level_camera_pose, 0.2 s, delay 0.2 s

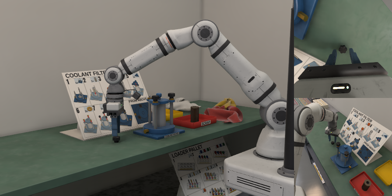R -125 358 1417, 0 100 0, -11 0 -99, 41. Camera 401, 0 16 99, 100 1 0
R469589604500600500489500401041

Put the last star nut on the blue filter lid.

R469594605500600500489500401038
